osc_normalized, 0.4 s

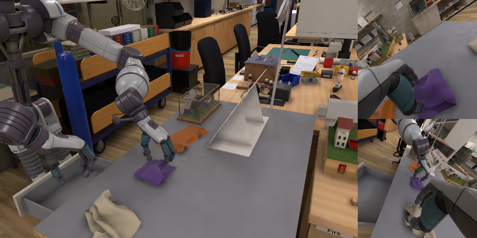R 691 -388 1012, 0 0 -100, 36 93 0, 42, tips 22 27 153, 30 89 155, 6 90 154. L 787 -70 896, 0 0 -100, -100 -3 0, 53, tips 21 -21 153, 30 -94 154, 6 -95 154. Base. Camera 1278 -839 1506, -41 80 -44, 90 44 -3

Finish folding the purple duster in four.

[0.000, 0.000, 0.000, 0.000, 0.000, 0.000, 0.30, 0.000, 0.000, 0.000, 0.000, 0.000, 0.000, 0.000, 0.000, 0.000, 0.002, 0.001, -0.070, 0.000, 0.000, 0.000, 0.27, 0.001, -0.022, 0.001, 0.000, 0.014, 0.000, 0.000, 0.008, 0.000, 0.000, 0.000, 0.000]
